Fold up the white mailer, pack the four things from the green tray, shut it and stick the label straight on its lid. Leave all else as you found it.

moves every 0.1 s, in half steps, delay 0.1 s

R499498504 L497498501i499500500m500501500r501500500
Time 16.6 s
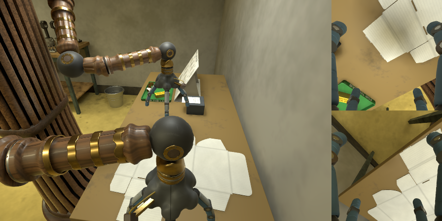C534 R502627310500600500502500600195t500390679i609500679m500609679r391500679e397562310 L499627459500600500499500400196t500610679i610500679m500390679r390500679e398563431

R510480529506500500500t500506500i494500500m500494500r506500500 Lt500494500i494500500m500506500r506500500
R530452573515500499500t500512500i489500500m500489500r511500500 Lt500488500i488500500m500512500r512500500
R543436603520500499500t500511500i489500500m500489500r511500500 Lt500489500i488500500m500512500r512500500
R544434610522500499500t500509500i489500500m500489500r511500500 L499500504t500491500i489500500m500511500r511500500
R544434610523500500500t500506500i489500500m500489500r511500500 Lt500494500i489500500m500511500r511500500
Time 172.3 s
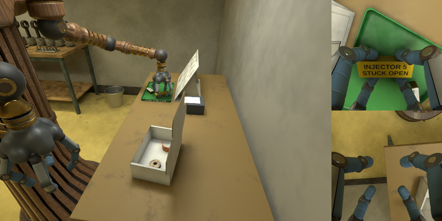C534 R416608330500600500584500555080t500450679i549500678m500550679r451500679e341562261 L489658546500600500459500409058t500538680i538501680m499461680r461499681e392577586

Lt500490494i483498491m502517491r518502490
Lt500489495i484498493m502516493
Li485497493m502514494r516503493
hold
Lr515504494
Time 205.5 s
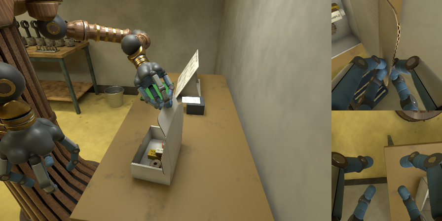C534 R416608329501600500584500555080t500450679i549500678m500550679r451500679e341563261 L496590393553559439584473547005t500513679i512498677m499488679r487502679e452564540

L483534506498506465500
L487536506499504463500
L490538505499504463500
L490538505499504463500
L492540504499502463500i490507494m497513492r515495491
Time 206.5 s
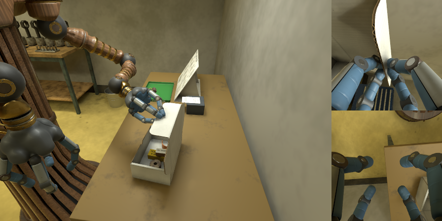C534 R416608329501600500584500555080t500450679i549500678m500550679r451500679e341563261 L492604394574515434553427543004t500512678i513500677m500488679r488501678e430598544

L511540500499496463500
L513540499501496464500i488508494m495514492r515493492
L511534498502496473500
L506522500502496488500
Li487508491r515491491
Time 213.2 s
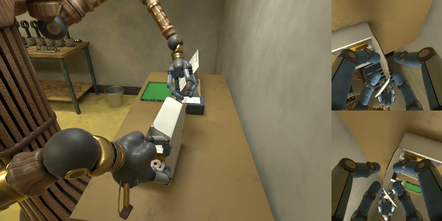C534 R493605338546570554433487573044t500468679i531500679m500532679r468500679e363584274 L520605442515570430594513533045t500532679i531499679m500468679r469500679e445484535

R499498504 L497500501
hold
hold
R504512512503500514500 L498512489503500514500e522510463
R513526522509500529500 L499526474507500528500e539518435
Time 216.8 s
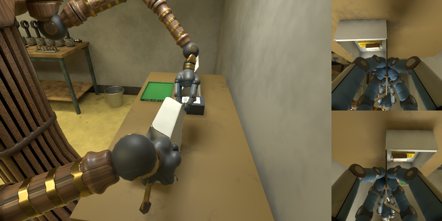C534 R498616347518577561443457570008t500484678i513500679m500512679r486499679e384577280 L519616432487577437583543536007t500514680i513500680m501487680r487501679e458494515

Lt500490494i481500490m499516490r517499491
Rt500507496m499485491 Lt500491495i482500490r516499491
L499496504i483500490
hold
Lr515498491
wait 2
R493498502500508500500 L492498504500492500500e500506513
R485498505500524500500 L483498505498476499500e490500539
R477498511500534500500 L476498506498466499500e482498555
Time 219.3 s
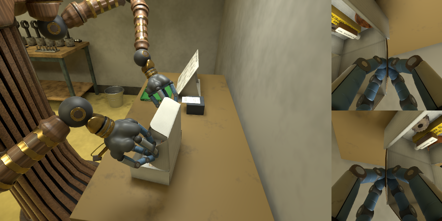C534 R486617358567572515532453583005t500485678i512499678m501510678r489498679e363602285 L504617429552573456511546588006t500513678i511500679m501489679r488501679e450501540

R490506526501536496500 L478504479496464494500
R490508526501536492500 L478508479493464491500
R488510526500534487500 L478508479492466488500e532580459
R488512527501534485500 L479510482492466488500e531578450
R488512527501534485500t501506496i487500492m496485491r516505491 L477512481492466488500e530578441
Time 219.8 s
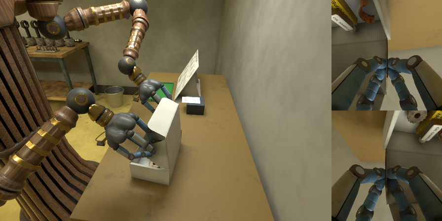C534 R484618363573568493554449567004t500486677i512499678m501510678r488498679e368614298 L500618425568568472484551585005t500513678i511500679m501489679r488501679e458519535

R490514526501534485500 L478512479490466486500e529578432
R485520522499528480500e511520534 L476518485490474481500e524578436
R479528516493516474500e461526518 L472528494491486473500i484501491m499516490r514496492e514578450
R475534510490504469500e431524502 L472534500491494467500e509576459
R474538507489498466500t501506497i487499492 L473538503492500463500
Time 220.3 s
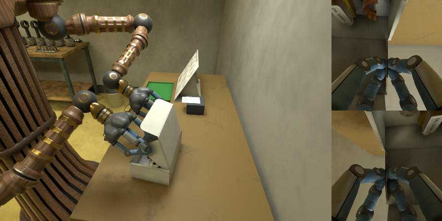C534 R481622368580553473558438552004t500486677i512499677m501510678r488498679e367623309 L494622422583554486473562574005t500513678i511500679m501488679r488501679e464539521

R475540504487496465500 L475540504494504464500
R476542502487492467500 L478542507496508464500e490584481
R480536501488492476500 L483534506498508471500e485578501
R491520501493496489500t501506497r516506490 L490520503499504485500e490544503
hold
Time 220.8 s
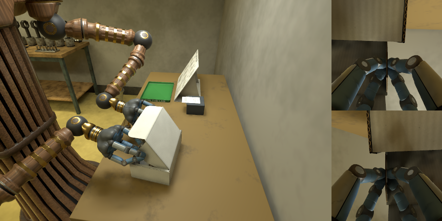C534 R475630369593524473536429560005t500485677i512499677m501510678r488498679e352622302 L489630424595525481496571570005t500513678i511500679m500489679r488501679e463559516

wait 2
Lt500496497i492501495m500508495r507497496
Lt500499500i499500500m500501500r501500500
Lt500501500i501500500m500499500r499500500
Rt501506497i487498492m495485491r516507490 Lt500502500i502500500m500499500r498500500
Lt500502499i502500499m500498499r498499499
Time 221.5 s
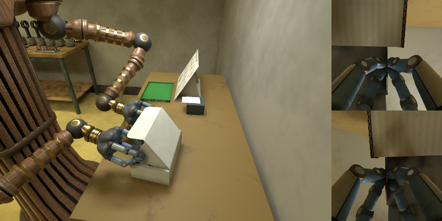C534 R475630369594523473535429561004t500485677i512499677m501510678r488498679e352621301 L488631424595523480497571570009t500515679i513499680m501487680r487502680e462560516

Lt500503499i503500499m500498499r497499499
Lt500509500i510500500m500491500r490499500
Lt500516500i515501500m500486500r483498499
Lt500523500i518501500m500482500r477498499
Lt500526499i519501500m499481500r479499500
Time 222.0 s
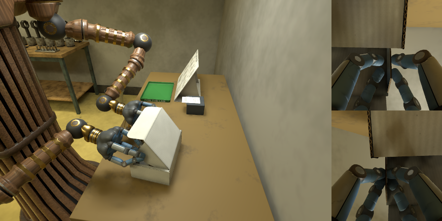C534 R475630369594523473535429561004t500486677i512499677m501510678r488498679e352621301 L489631424595523480498571571032t500528678i524500679m501477678r475500678e462560516

Lt500519500i519500500m499481500r483500501
Lt500513500i519500500m500481500r485500501
Lt500511501i519500500m500477500r485500501
Rt501506497i486497492m494485491r516508490 Lt500513501i519500500m500473499r483500500
Rt501506497 Lt500512501i522501500m500473499r485500500
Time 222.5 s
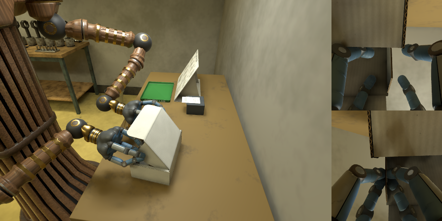C534 R475630369594523473535429561004t500486677i512499677m501510678r488498679e352621301 L489631424595523480498571571089t500556678i549499678m500447678r448500679e462560516

Rt501505497 Lt500506501i522502500m500479499
Rt501505497 Lt500502500i520503500m500486499
Li519505499m499493499
Li518506499m498496500
Lm497498501
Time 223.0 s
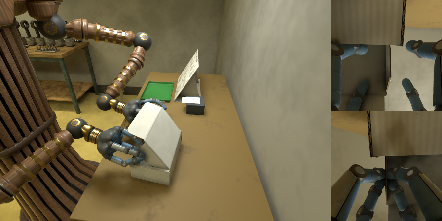C534 R475630369594522473534429561005t500486677i511499678m500510678r488498679e352621301 L489630424595524480497571570119t500565679i562496679m502427677r436500679e462559517

Li516507499m497500501e495520502
Li516508499m496502502e483544522
Lm496502501e473562533
Li515507499m496503501e470564536
Li515507499m496503501e467564532
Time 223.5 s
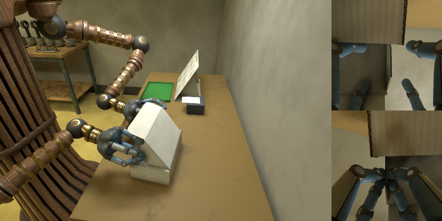C534 R475630369594522473534429561005t500486677i511499678m500510678r488499679e352621301 L489630424595524480497572570115t500565679i565498679m501430679r436500679e459565523

Li515507499m497503501e464566529
Li514508499m498503501e462564528
Le459564525
Rt501505498i486496492r517509490 Lm498502500e456566522
Li513507499m499501500e454566521
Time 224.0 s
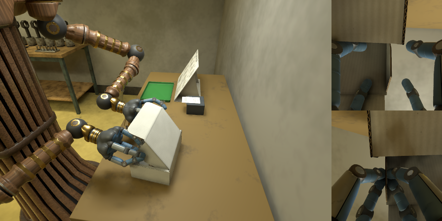C534 R475630369594523473534429561005t500486677i511499678m500510678r488499679e352621301 L489630424595525480496572569110t500565679i566500679m499435680r436500679e446584535

L494510498i512507499e451564518
Lm500501499e449562515
Le446564512
Li511507499m500500499e445562510
Lm500499500e444560507
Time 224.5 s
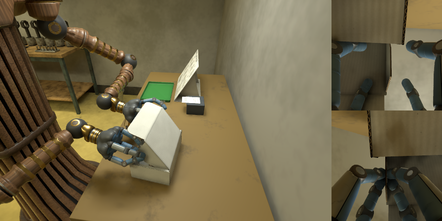C534 R475630369594523473534429561005t500486678i511499678m500510678r488499679e352621301 L489630424595525480496572569108t500565679i566500679m499437679r436500679e434597540

Li510507499m500498500e441558504
Le440556501
Lm501498500e439554499
Li509506499e437554496
Rt501504498i486495491m494484491 Lm500498500e437552492
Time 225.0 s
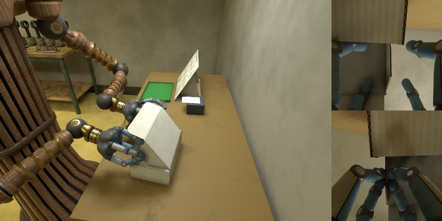C534 R475630369594523473535429561005t500486678i511499678m500510678r488499679e352621301 L489630424595525480496572569109t500565679i566500679m500436679r436500679e418611542

Lm500498500e438550490
Li509507499e437546487
Le435544485
Le436542483
L490508498e446534484
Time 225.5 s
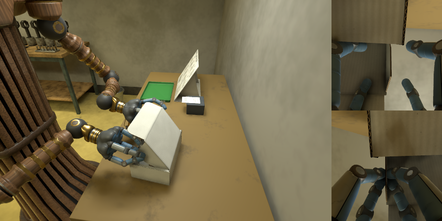C534 R475630369594523473535429561005t500486678i511499678m500510679r488499679e352621301 L489630424595525480496572569110t500565679i565500679m500435679r436500679e400624539

L469502503i509507500e475510504
L446496508
L437492515504502495500
Rt501505497m493484490 L447490523505506498500i506506499m499500500
L488494543506520500500i505505499e482454583
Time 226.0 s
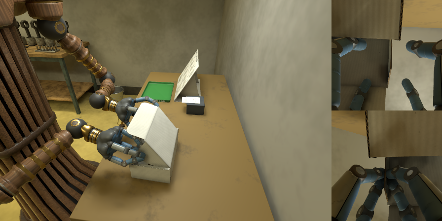C534 R475630369594523474534429561005t500485678i511498678m501510679r488499679e352622301 L478628426595523479497572569111t500565679i568502679m500434679r436500679e393627541

R500502500 L531498565507536505500e464428621
L552494573507540509500i499501500m500501500e471410624
L558486568508540512500i498500500e500396609
L558478558508538514500i496499501e531382595
L551462536511528517500i495497501e570374569
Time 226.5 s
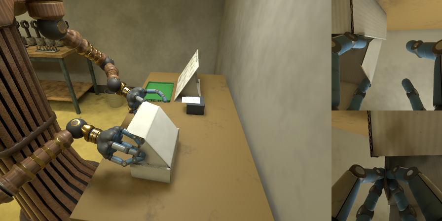C534 R475630370594523474534429561005t500485678i511498678m501510679r488499679e352621301 L488627441582532453514568572114t500565679i570504678m505431679r435500679e387608567

L543446516516520521500i495496500m495507500e600370541
L534440500519516524500m495504500e608372519
L529434485522510527500m498501500e615384494
L526428471524506528500e619398467
L520426463526504529500m500499500e615412449
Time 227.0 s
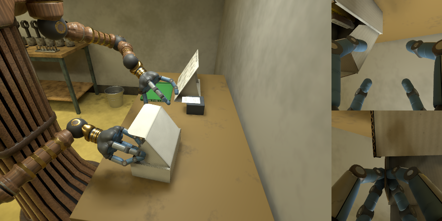C534 R475630370594523474534429561005t500485678i512498678m501510679r488499679e352622302 L498613443564557449512559580109t500565679i565500679m500436679r435500679e412574577

L514428456527502531500e617404431
L507430447529498536500e624384412
L498436435529492536500e621384387
L479458418524484534500e606408369
Re501500498 L461482404520476531500e593438358
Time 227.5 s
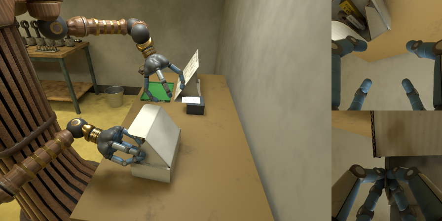C534 R475630370594523474534429561005t500485678i512498678m501510679r489499679e352622302 L500595430542585468494538592110t500565679i565500679m500435679r435500679e445546557

L446504397517468528500e581462345
L437516393514462525500e565486341
L433520392514462525500e551496340
L436524397512464524500e535502347
L460526436508478514500
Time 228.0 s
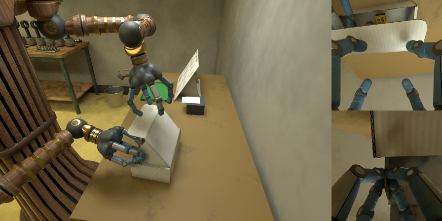C534 R475630370594523474534429561005t500485678i512498678m501510679r488499679e352621302 L484599401523597492456518588110t500565679i565500679m500435679r435500679e465536516

L488526481
L500528504
L502526505497500501500
L501516503
Rt501505498m491484490r516507490
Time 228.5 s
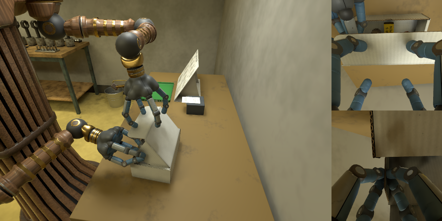C534 R475630369594523474535429561005t500485678i512498678m501510678r488499679e352621301 L481606396519598495450514585110t500565679i565500679m500435679r435500679e468540503

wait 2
Rt500502498i493498495m496492495r508504495 L499500502
Rt500500499i499500500m500499500r501500500
Rt500499500i501500500m500501500r499500500
Rt500498500i501500500m499502500r498500500
Rt500498500i502499499m499502499r498501499
Rt500497500i502499500m499502500r497501500
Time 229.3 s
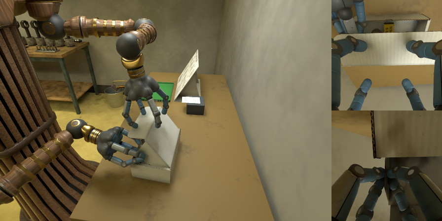C534 R475631369594523474534429561009t500484678i514499678m502512679r487498679e352621301 L481606396519598495450514585110t500565679i565500679m500435679r435500679e468540503

Rt500492501i508500500m499511500r491501500
Ri509501501m498513500 Li500500501
Rt500497501i507501501m498513500
Rt500501500i503501501m497511501
hold
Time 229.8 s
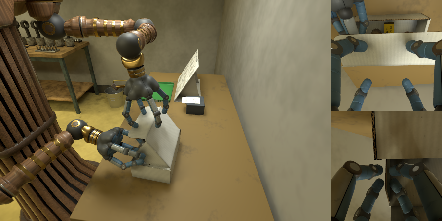C534 R475631369594522473534429561026t500476679i522499679m501522678r478499679e351621301 L481605396519598495450514585110t500564679i564500679m500435679r435500679e468540504

Lt500501500
R485492507
R460488515m499502501
R442484519 Li502501501
R438482518m498501502
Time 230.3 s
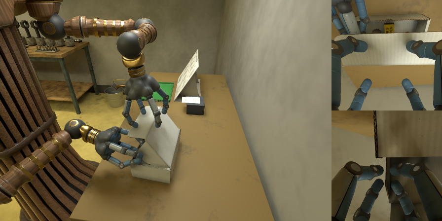C534 R471630370594522473534429562030t500477679i523500679m501526678r477499679e350621301 L481605396518598495450514585110t500565679i564500679m500435679r435500679e468540504

R453484495501490503500m497501502e465476463 Lt500501501
R475492457495472507500m499498501e430434419
R493500427492462510500m501496499e407400395 Li501501500
R505504417490456515500m501496499e410382396
R518506417487454519500e439372407 Lt500499499i500500499
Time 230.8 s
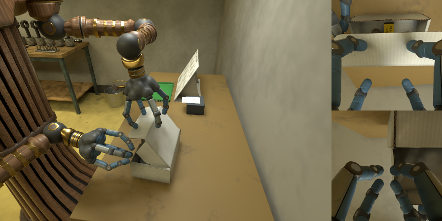C534 R462628364596525489526433569029t500477679i523500679m499526680r477500679e336609286 L482606396519598495450514585111t500566679i566501680m500435679r435500679e468540504

R536504432482460525500e505370419
R554506452476466531500e571370430
R567506469470472536500e619370444
R573506476467476537500e644370464
R575506481465476538500e650374485 Li500499500
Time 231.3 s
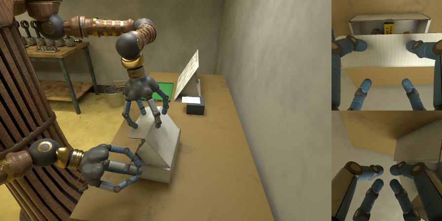C534 R473631348586549513514453587026t500477679i523500679m500523679r477500679e342575266 L481606396520598495450514585110t500565678i566500679m500435679r435500679e468540504

R577506482465478538500e653380508 Li499499500
R577506482464478540500e649390525
R578508484463476542500e640414541
R578510491465476542500e636450559
R574512506469472542500e637458574
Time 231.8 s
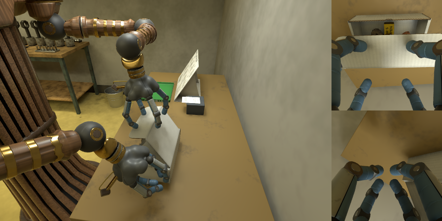C534 R495635343560580507502489599026t500477679i523500679m500523679r477500679e381545269 L481606396520598495450514585110t500565678i565499679m500435679r435500679e468540504

R570514524475468544500e637460589 Li500501500
R564512545483466545500
R555514563490464545500
R544514570495466543500
R537514571499470538500
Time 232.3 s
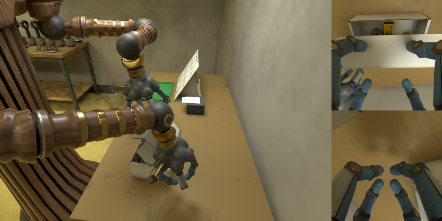C534 R514640353517599502468504595026t500477679i523500679m500523679r477500679e421539300 L482606396520598495450514585110t500565678i565500679m500435679r435500679e468540504

R527514570501472532500e581532620
R515518569500476528500
R500518564499484519500
R479522556499492508500
R475516540
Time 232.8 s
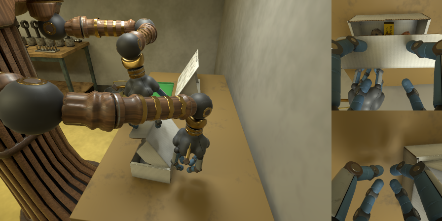C534 R518645370490599503450492586026t500477679i523500679m500523679r477500679e434546322 L482606396519598495450514585110t500565678i565500679m500435679r435500679e468540504

R485506518 Li499501501
R494500504
Ri501503500 Li500500501
hold
Rm501500500
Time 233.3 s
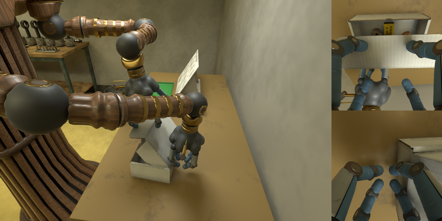C534 R515647375490599502448493585026t500477679i522498678m499523679r477500679e435547323 L481606396520598495450514585110t500565678i564501679m500435679r435500679e468540504

Ri502503501 L497500501
Ri502504501 L499514504501498498500i500499499
Ri503504501 L499530508501496498500
L499538508500496500500e498522506
Ri503504501 L500540506i501500500e498520499
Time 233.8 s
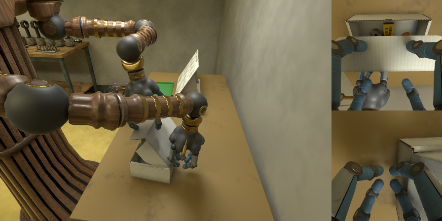C534 R515647375490599503448492585026t500477679i522499678m500523679r477500679e435547323 L482609397520598495448514584110t500564678i564499679m500435679r435500679e467542504

L501540503e498524499
L502540501i501501500e498524493
L503540499500498500500
L504540500501498503500
L503536499502500507500i500500501
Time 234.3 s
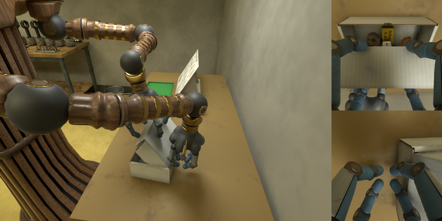C534 R515647375490599503448492585026t500477679i522500679m500523679r477500679e435547323 L482621397519598496447514584110t500565678i565500678m500435679r435500679e467548505

L497534501503500514500t500500501m501500500
L490534503502500505500i499499501
Ri503504502 L483538505499500491500t500498500i496498500m502504500r504502500e497518503
L476540506495500479500t500493499i490499498m502510499r509502499e496516511
L474538507493500472500e495518513
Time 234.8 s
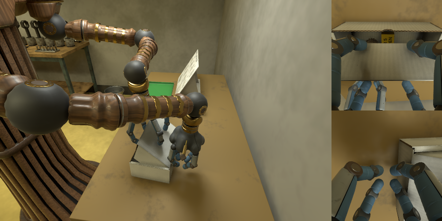C534 R515647375490599503448492585026t500477679i523500679m500523679r477500679e435547323 L482630397517598497447512584114t500566679i566501680m498433679r433498679e466553504

L479526505494500481500
Ri502503500 Lt500494499i492498499m501512499r512502499
Li494498500r511502499
Ri501501500 Lt500497499i497498500m502508499r509502499
Ri501501500 Lt500499500r507502499
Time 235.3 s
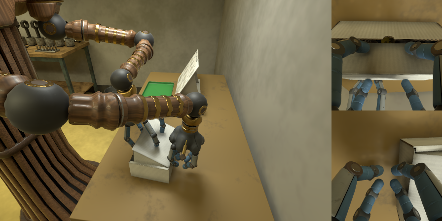C534 R515647375490599503448492585026t500477679i524502680m500523679r477500679e435547323 L479635398532595493449523583104t500560678i560502678m498436679r436498679e466555506

L495502502502500505500i499498500m502505499r506502500
Ri500500499 L495502502504502518500t500500501i500498500m502504500r505502500
L492500504508502531500r504502500
Ri500499500 L490500503507500533500i500498500m502504500
L486506503507500528500t500499500r503503500
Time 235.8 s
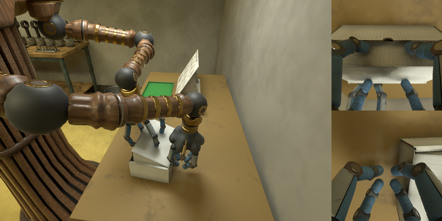C534 R515647375490599503449493585026t500477679i523502679m500523679r477500679e434547323 L478635399521598495448515584107t500562679i561501679m497435679r436497679e466555505

Ri500499500 L482514504505500517500t500499499
Ri499499500 L482518504m503504500e499508497
L483518505t500503500i503500500m502498500r498502500
L488516504m502497500
L493514502t500503500m502497500r497501500
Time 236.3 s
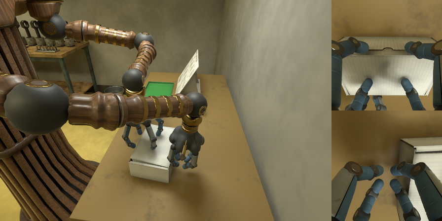C534 R515647375490599503449493586026t500477679i523501679m500523679r477500679e434547323 L474638399509600498446507584105t500562679i561500679m499437679r437500679e465557504

hold
Li501500500m503498500
L497498501500500500500
hold
hold
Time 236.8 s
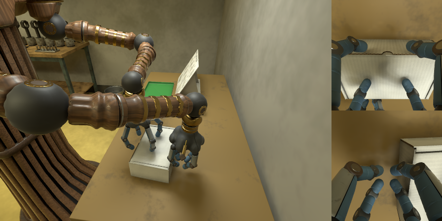C534 R515647375490599503449493586026t500477679i523500679m500523679r477500679e434547323 L474640400509600498446507584111t500565679i564500679m501434679r435500679e465559505

L498498499m500500501
Lm499501500
hold
L496502500m498501500r500499500
L493506502m499501500
L493506502r501500500
L495504502
hold
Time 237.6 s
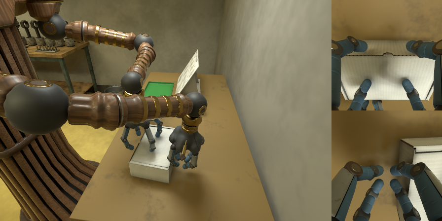C534 R515647375490599503449493586026t500477679i523500679m500523679r477500679e434547323 L473640400510600498446507584111t500565679i564500679m499434679r434500679e465559505

hold
L496502500501500503500
Lm501502500r502501500
R496496500
Lm501503500
R496496500
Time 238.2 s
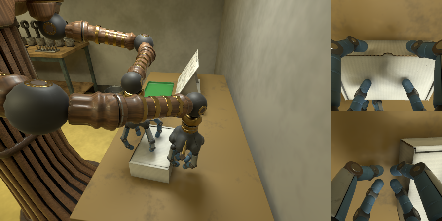C534 R514647375490599503449493586026t500477679i523500679m500523679r477500679e434547323 L473640400509600498446507584111t500565679i564500679m499434679r434500679e465559505

Lr502501501
Lm502503500
R497496501t500498500i502500500m500502500r498500500 L495500502t500498500i498500500m501503500r503501500
R502470501 L494476504500502500500t500493500i493500500m500506500r507500500
R504436500 L496442511501504498500t500488500i488500500m500511500r512500500
